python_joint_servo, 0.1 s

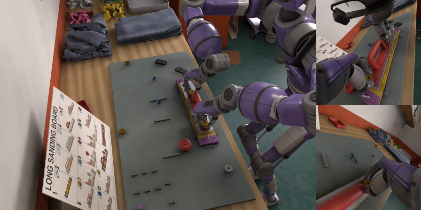R joints 127 14 -112 116 75 -104 159, 428 -52 68, 0 0 -100, 54 -84 0, 17, tips 14 30 124, 25 61 126, 6 62 125, -10 43 56. L joints 144 58 -136 133 52 -34 51, 428 133 69, 0 0 -100, -75 66 -1, 17, tips 16 -31 124, 24 -63 126, 6 -62 125, -10 -42 56. Torso joints 393. Base. Camera 696 855 915, -9 -71 -70, -98 19 -7
right.servo_j([2.218, 0.243, -1.946, 2.026, 1.310, -1.811, 2.778])
right.gripper.move(0.017)
right.move_thumb(0.014, 0.030, 0.124)
right.move_index(0.025, 0.061, 0.126)
right.move_middle(0.006, 0.062, 0.125)
right.move_ring(-0.010, 0.043, 0.056)
left.servo_j([2.521, 1.013, -2.366, 2.314, 0.905, -0.601, 0.894])
left.gripper.move(0.017)
left.move_thumb(0.016, -0.031, 0.124)
left.move_index(0.024, -0.063, 0.126)
left.move_middle(0.006, -0.062, 0.125)
left.move_ring(-0.010, -0.042, 0.056)
torso.move(0.393)
base.move(0.000, 0.000, 0.000)

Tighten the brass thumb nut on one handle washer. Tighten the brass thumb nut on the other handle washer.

right.servo_j([2.225, 0.252, -1.949, 2.042, 1.295, -1.803, 2.756])
right.gripper.move(0.004)
right.move_ring(-0.010, 0.042, 0.056)
left.servo_j([2.484, 1.030, -2.314, 2.326, 0.898, -0.651, 0.909])
left.gripper.move(0.004)
left.move_thumb(0.016, -0.030, 0.124)
left.move_ring(-0.010, -0.041, 0.057)
torso.move(0.392)
